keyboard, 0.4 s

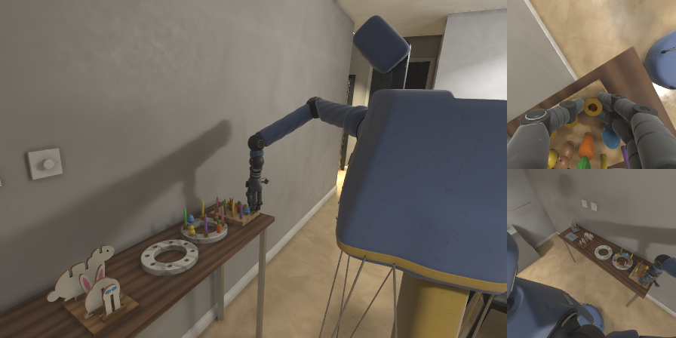R 12 609 1440, -6 99 8, 41 10 -91, 20, tips 0 -23 177, 15 19 178, -15 20 178. Base. Camera 659, 1 26 96, 100 -3 0

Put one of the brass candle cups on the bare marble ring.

> r13 x18 thumb 0 5 -2 index 0 -3 -1 middle 0 -4 -1
